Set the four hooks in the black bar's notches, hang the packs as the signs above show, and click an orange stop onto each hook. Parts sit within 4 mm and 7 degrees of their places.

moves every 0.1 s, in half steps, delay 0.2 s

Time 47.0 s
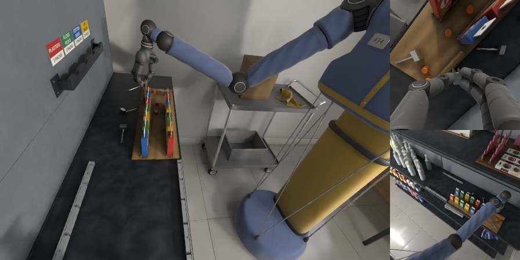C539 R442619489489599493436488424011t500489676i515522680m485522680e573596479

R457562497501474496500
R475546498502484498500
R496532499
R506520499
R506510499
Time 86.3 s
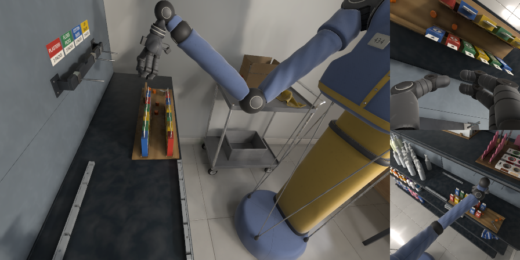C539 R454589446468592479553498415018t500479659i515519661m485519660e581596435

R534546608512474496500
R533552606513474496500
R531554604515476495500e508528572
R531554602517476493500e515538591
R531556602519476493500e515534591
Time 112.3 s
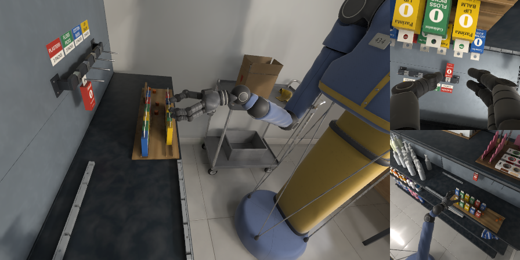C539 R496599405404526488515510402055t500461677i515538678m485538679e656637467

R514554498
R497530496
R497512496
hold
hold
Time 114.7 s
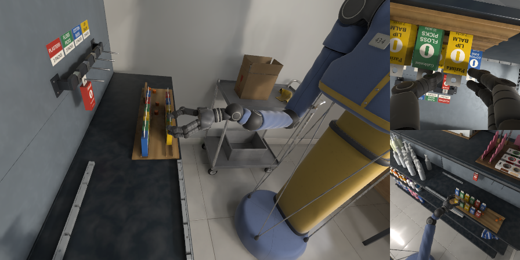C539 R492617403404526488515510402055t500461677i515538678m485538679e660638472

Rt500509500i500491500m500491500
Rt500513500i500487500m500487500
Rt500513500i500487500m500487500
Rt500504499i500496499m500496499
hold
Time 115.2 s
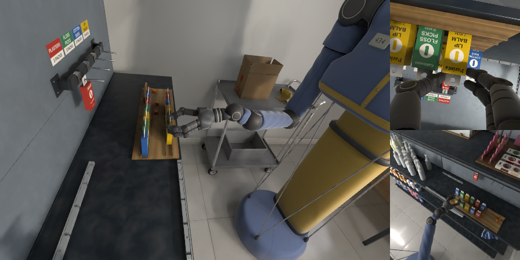C539 R492617403404526488515510402039t500469677i515531679m485530679e660638472

Rt500504497i500494497m500500498
R502486498t500505498m500500499
R502466498t500507498i500492498m500497499
R500436500500502502500t500506499m500498500
R499406504e471496470
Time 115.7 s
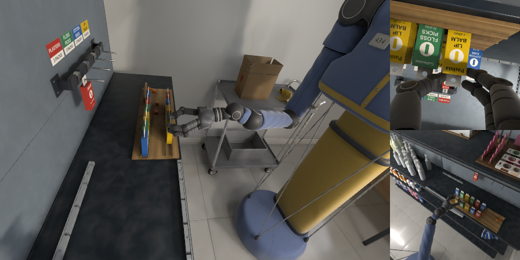C539 R492616403404526488515510402037t500470676i515532678m485526677e660638472

R495386507e458492464
R492382511e446490466
R482390527e436488482
R468406550e432488507
R451434571e437488537
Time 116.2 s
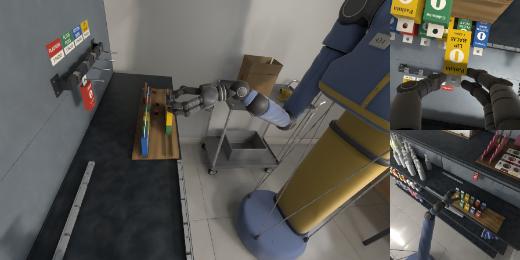C539 R490590405404526488515511402035t500470676i515532678m485525677e651636465

R441464587498500500500e451488561
R437486595e463490569
R437494597498500500500e470490566
R437496595e471490559
R438496593e470488550
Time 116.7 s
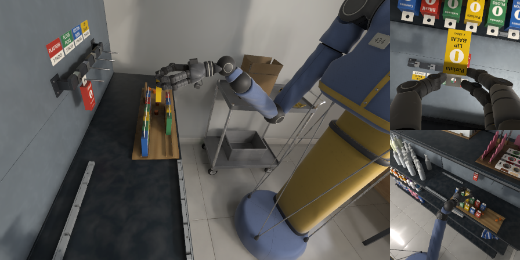C539 R474578428404526489514510401035t500470676i515532678m485525677e636633474

R437496595498500500500e466486542
R437498595e464484538
R437498595e459482535
R438496595498498500500e457480533
R437496595e453476534
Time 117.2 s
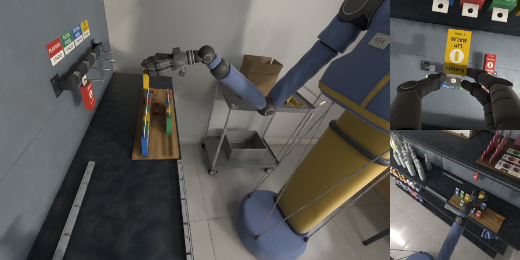C539 R458578451404526489514508401035t500470676i515532678m485525677e628630487

R437498595498500500500e451474536
R431502574e446472527
R420506541e437468512
R425504512e439468500
R449500496
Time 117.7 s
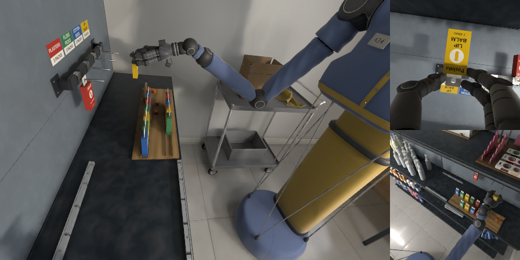C539 R437579477404526488515507401035t500470676i515532678m485524677e615624496

R474496492
hold
R502494498
hold
hold
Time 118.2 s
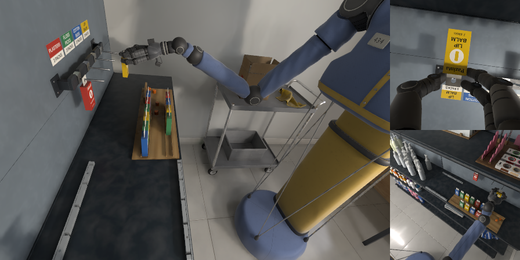C539 R426580477404526488515507401035t500470676i515532678m485524677e606619496

hold
hold
hold
R505494495
hold
R504494497
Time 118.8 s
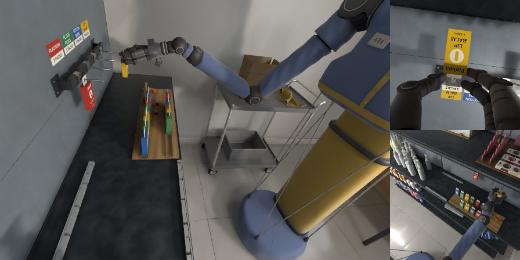C539 R426580477404526488514507401035t500470676i515532678m485524677e606619496

hold
hold
R485498496
R469500495
R468500493500498500500
R475500494
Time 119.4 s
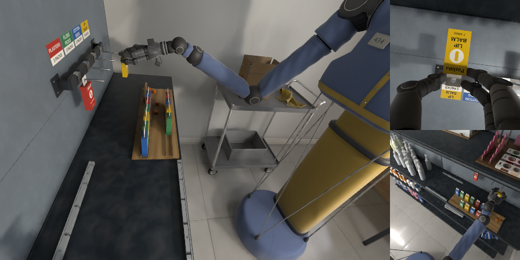C539 R425580477404526488514507401035t500470676i515532678m485524677e605618495

R468496493e467482487
R458494493
R454496489
R454496491
R464496492
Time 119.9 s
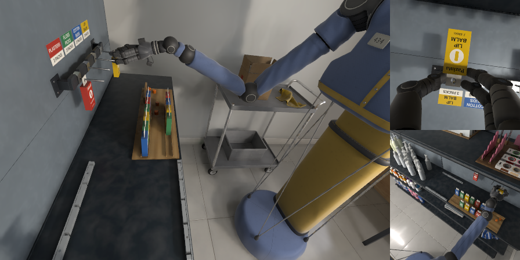C539 R414581475404526487515507401035t500470676i515532678m485524677e597614493

R477494494
R491494497
hold
hold
hold
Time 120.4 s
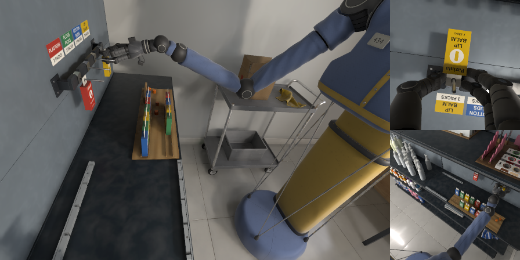C539 R405581474404526487515507401035t500470676i515532678m485524677e590609493

Rt500504499i500494499
Rt500501500i500498500
Rt500499500i500501500m500501500
Rt500498500i500502500m500503500
Rt500497500i500503500m500504500
Rt500496500i500504500m500505500
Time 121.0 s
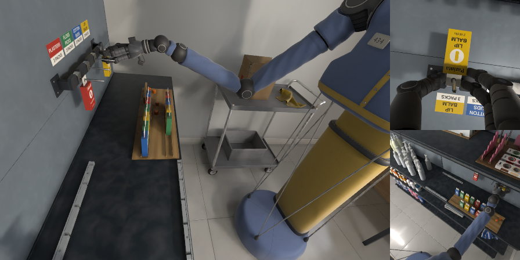C539 R405581474404526487515507401036t500470677i515533679m485524677e590609493

Rt500493500i500505500m500512501
Ri500503499m500513501
Rm500513501
R502496498m500510501
R508496499m500507501
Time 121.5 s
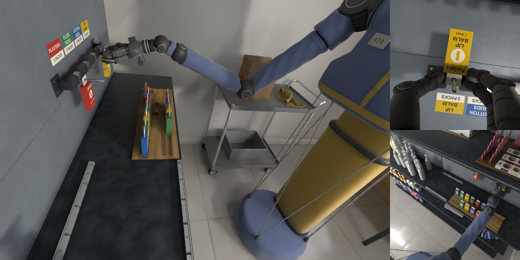C539 R405581474404526487515507401051t500463677i515538678m485534677e590609493

R539496502e522516500
R572494508m500499501e548534506
R591492511m500495500e561540512
R592492507m500494500e563538514
R593502489e568538507
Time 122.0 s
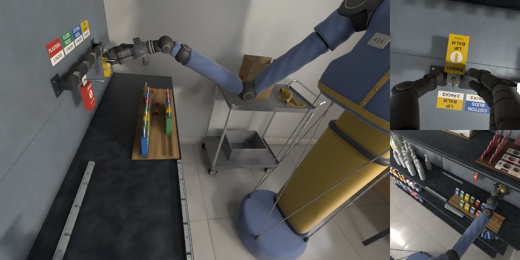C539 R413581475404526487515507401057t500461677i515538678m485544678e596613493

R596512466e575540498
R598520444e581542487
R600524431502500502500e582540481
R600524427e584538480
R599526425502500500500e584534478
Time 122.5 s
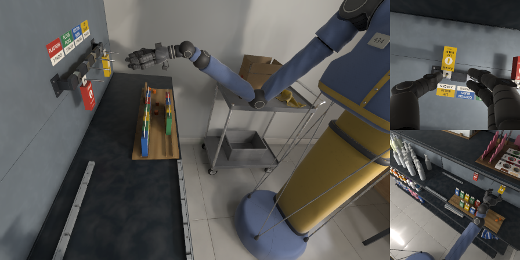C539 R436582472404526487515507401054t500461677i515538678m485538678e616624493

R598526427502500500500e581530477
R598526427e583526474
R597528425502500502500e585524472
R597526425e586522468
R598526427e585518462
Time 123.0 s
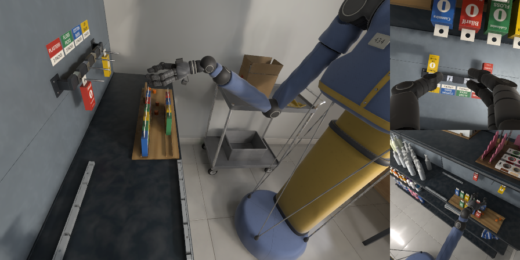C539 R465590451404526487515508402054t500461677i515538678m485538678e640633487

R598526427e586514458
R598526427502500500500e588510453
R596530428e589508451
R575548435e581504460
R550566445e565500473
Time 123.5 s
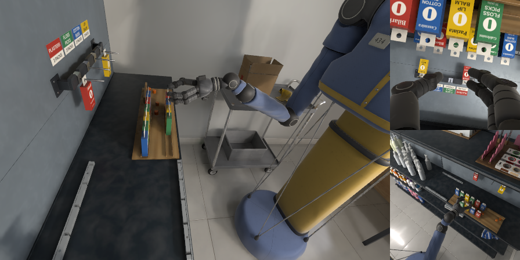C539 R491598432404526488515510402054t500461677i515538678m485538678e664638476

R519558469502500502500
R500540486
R495520497500500500500
R500506498
hold
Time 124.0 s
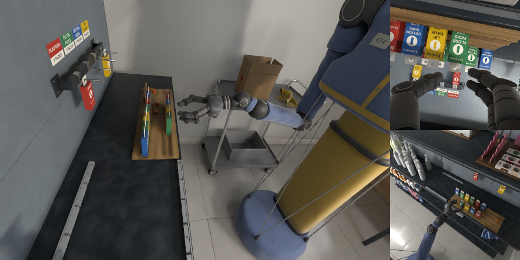C539 R502611421404526488515511402054t500461677i515538678m485538678e678638471

hold
hold
R502496500
hold
hold
